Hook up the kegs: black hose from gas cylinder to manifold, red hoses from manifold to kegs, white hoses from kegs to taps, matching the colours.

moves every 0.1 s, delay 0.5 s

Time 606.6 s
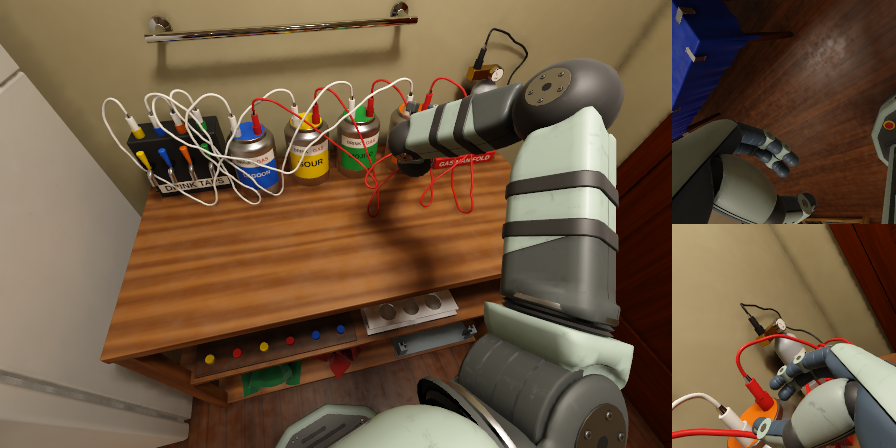C550 R553584412479509597598500522026t512520604i520559605m506559605r492534556e561535322 L395581196578563503544442569026t513480604i520441605m505441605r492466556e433504235 E473550

R501490479
R501484468
R500479460e496478485
R499473458e481466479
R499468459e474460471
R499468463e475462467
R499471468e477467465
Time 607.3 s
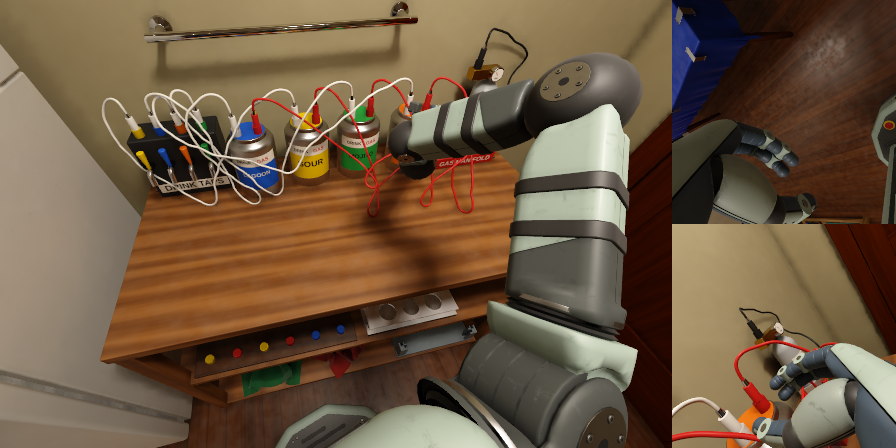C550 R554581406479509597598500521026t512520604i520559605m506559605r492534556e562533320 L395581196578563503544442569026t513480604i520441605m505441605r492466556e433504235 E473550

R500477476500501500500e481475470
R500483482e484482476
R500491490e490491486
hold
R501499500
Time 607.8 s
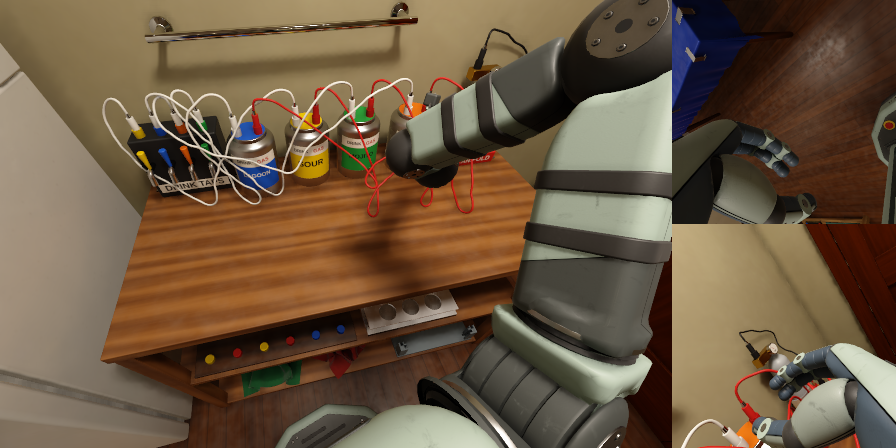C550 R553567387478509597598500522026t512520604i520559605m506559605r492534556e556516308 L395581196578563503544442569026t513480604i520441605m505441605r492466556e433504235 E473550

hold
hold
hold
hold
hold
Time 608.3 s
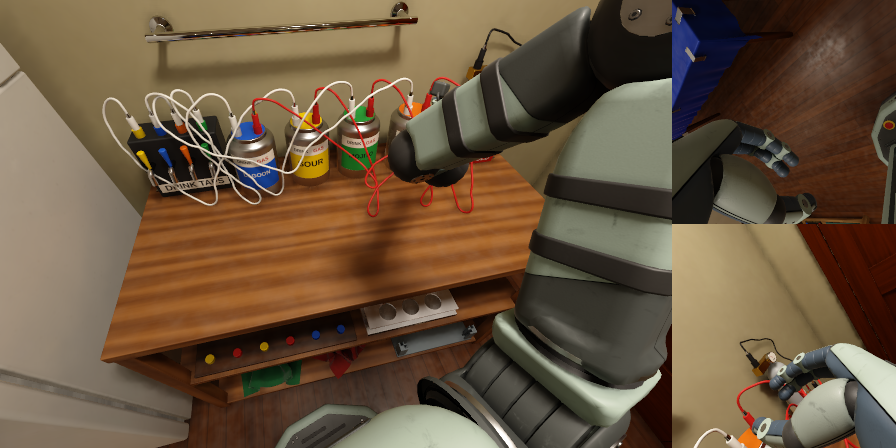C550 R552561381479509597598500521026t512520604i520559605m506559605r492534556e550508297 L395581196578563503544442569026t513480604i520441605m505441605r492466556e433504235 E473550

hold
hold
hold
hold
hold
